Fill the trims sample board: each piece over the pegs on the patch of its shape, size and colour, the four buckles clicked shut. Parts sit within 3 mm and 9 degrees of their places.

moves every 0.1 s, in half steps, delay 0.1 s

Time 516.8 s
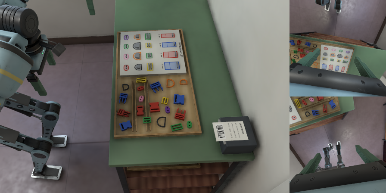C555 R422653374500600500499500400110e397628307 L446653467500600500500500600110e401626522

hold
B503498498
B509493493
B519486486
B528480480
B536474474
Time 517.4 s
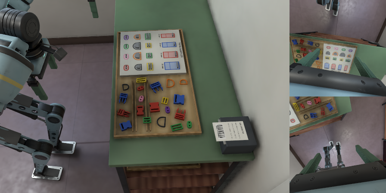C555 R427653365500600500495500400110e400627299 L455652458500600500504500600110e412626514

B541469469
B545465466
B547464465
B548464465
B546465465
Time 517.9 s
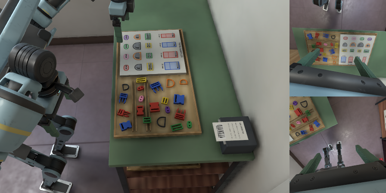C555 R443653333500600500483500402110e408628271 L483653421500600500516500599110e446626483

B542468468
B537473472
B530478478
B522484484
B512491491
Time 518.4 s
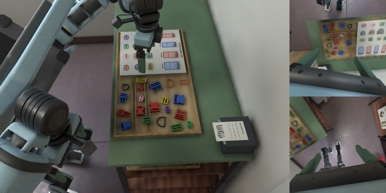C555 R453654306499600500473500404110e412628249 L501653390499600501526499597110e470626456

hold
hold
hold
hold
hold
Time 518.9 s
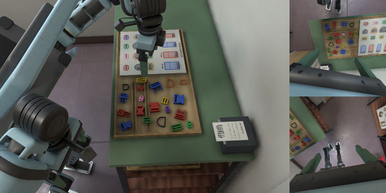C555 R453653307500600500473500404110e412628248 L501653391500600500526500597110e471626455

hold
hold
L497510501500496500460
L494524499500492500460
L488546498500490500460
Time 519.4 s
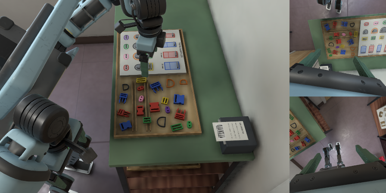C555 R453653306500600500473500404110e412628248 L500656390500600500522500598082e471627456

L484566496500490500466
L481584496500490500500e507530525
L480596495500488500500e508532523
L480600495500488500500e509534521
L481600496500490500500e509534517
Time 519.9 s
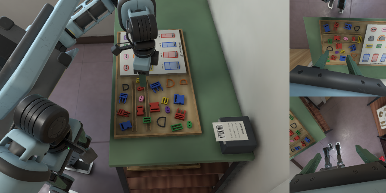C555 R453653306500600500473500404110e412628248 L495677389500600501513499599055e474635462

L483600497499490502500e510536515
L485602498499490502500e511538513
L488602498500488500500e512536507
L488600498500488500500
L490588497500490500500
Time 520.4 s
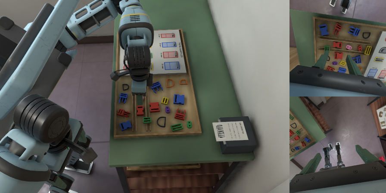C555 R453653306500600500473500404110e412627248 L491707388500600501502499600055e477645464

L495576497498490499500
L498556499498490499500
L497534501500492500500
L500514500500494500500
L500504500
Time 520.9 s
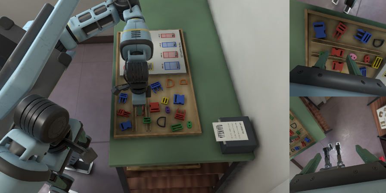C555 R453653306500600500473500404110e412627248 L490718388500600500495500600055e479651463

hold
hold
L500508500
L500518500
L500526500e503504495
L500526500
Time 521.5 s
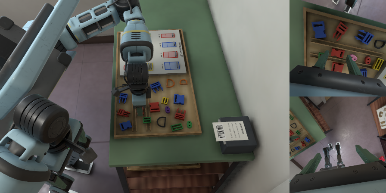C555 R453653306500600500473500404110e412627248 L490720388500600500495500600055e479652463

L500522500
L500516500
L500508500
L500504500500500500460
L500502500500500500460
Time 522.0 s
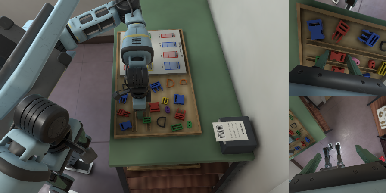C555 R453653306500600500473500404110e412627248 L490725388500600500495500600055e480654463

L500500500500500500460
L500500500500500500460
L500498500500500500490
L500488500500502500490
L501478503500500500490
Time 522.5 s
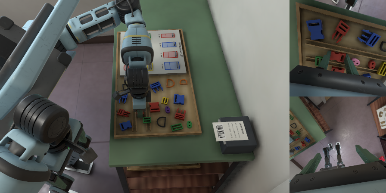C555 R453653306500600500473500404110e412627248 L490725388500600500495500600043e480653463

L505464516500494500500
L509458533500486500500
L516464553500466500500
L522476567500442500500e467496555
L525484574500422500500e462498559
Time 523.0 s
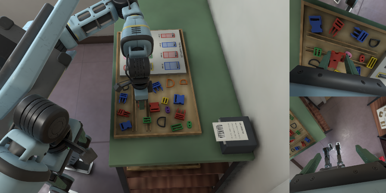C555 R453654306500600500473500404110e412627248 L493715399500600500470500596043e474651473

L524488575502408501500e462500555
L524492575502404501500e462504552
L524494575500402500500e461508549
L526494576500402500500e463514546
L526494576500402500500e464512539
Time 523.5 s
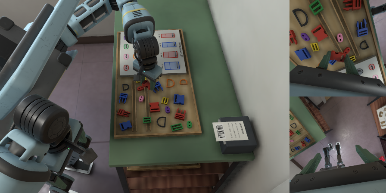C555 R453653306500600500473500404110e412627248 L500713419500600500407500538043e463653487

L525498574500402500500e468528537
L524498575500402500500e465530538
L526498576500402500500e465518533
L526498576503402499500
L524500575502402501500
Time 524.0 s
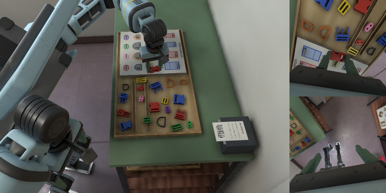C555 R453653306500600500473500404110e412627248 L507712440500600500413500450043e454658496

L524502575500402500500
L526500576500402500500
L526500576500402500500
L524502575500402500500
L524502575503404499500e483504509
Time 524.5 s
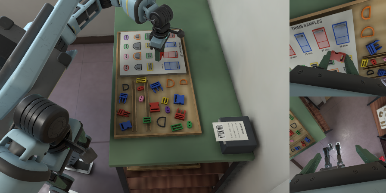C555 R453653306500600500473500404110e412627248 L513712458499600500478499402043e448662501

L526504576502404501500e490500506
L527504575500402500500e493504505
L525504574500402500500e494502503
L524506575500402500500
L524506575500402500500
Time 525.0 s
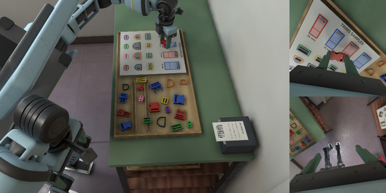C555 R453653306500600500473500404110e412627248 L519714478499600500563500423043e446663502

L525510574502404501500
L524510571503410499500
L523512566501418498500
L516510550500438500500
L510508531500462500500
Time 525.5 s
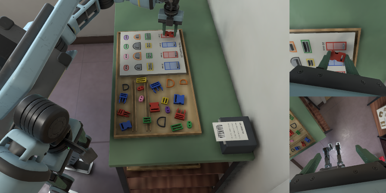C555 R453653306500600500473500404110e412627248 L525716497500600500600500494043e449663500

L507504513500484500500
L503500504500496500500
hold
hold
L497508498
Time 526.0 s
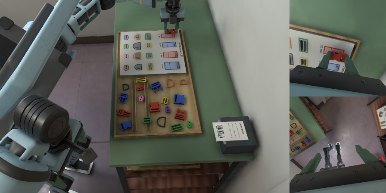C555 R453653306500600500473500404110e412627248 L526717500499600500600501505043e449663500

L497514498
L497516501
L498514499
L498512499
L500512500
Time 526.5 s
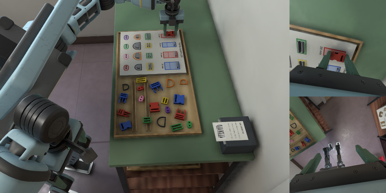C555 R453653306500600500473500404110e412627248 L525721500499600500600501505043e449664501

hold
L500504500500498500510
hold
hold
hold
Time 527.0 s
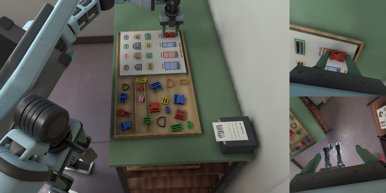C555 R453653306500600500473500404110e412627248 L525722500499600500600501506053e449665501

hold
L500490500e499492497
L499478497500502500500e498488499
L492464482498506499500
L480458461500514500500
L466464430500530500500
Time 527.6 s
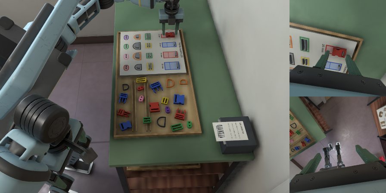C555 R453653306500600500473500404110e412627248 L524715496500600500600500501053e447663502

L453476405500544500487
L445486389500550500500
L442490383500552500500
L441494380499554502500
L441498380499554502500
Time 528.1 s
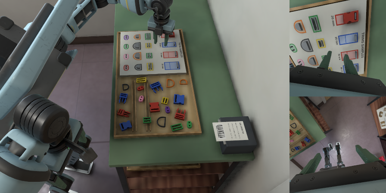C555 R453653306500600500473500404110e412627248 L508711464500600500588500453040e443664504

L441500380500554500500
L441500380500556500500
L441502380499556502500e537476475
L441504380499554502500
L441504380499554502500
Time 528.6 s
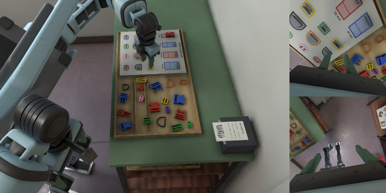C555 R453653306500600500473500404110e412627248 L493711432501600501555500416040e451660499

L441506380499554502500
L444508379499554502500e571468430
L444510379499554502500e574466418
L444510384499554502500e571470409
L445512389499554502500e567478400
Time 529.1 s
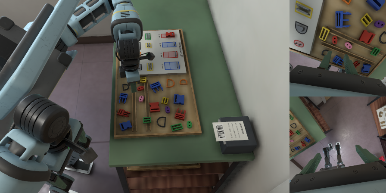C555 R453653306500600500473500404110e412627248 L478713401500600501508501400040e469652480

L453514405500554500500e556484408
L462516424500552500500
L476510448497542501500
L485508469499532502500
L493504487499518502500
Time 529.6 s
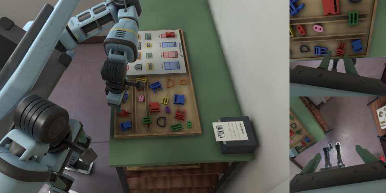C555 R453653306500600500473500404110e412628248 L471716386500600501469501405040e479650462

hold
hold
L501510498498500499500
L499520497
L500526500
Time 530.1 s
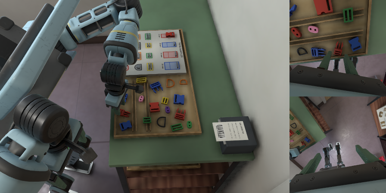C555 R453653306500600500473500404110e412628248 L470718386500600500468500405040e480651461

L500528500
L500524500
L500516500
L500508500
L500504500
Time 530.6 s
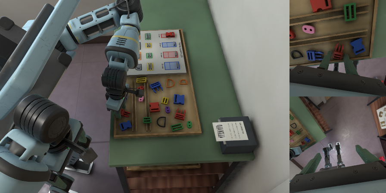C555 R453653306500600500473500404110e412628248 L471723386500600500469500405040e481654461

L500502500
L500502500500500500461
hold
hold
hold
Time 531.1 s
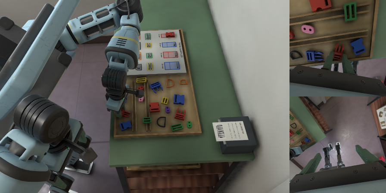C555 R453653306500600500473500404110e412628248 L471723386500600500469500405027e481655461

L500498500
L500488500
L501476503e494482506
L506464517500498500500e486478522
L513456537500496500500e475480545
L520462566499494502500
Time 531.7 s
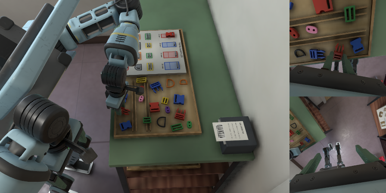C555 R453653306500600500473500404110e412627248 L472716389500600500470500405027e478651466

L528472589500492500500
L533484601502490501500
L535488602502490501500
L536492600500492500500
L536494600501492498500e430522568
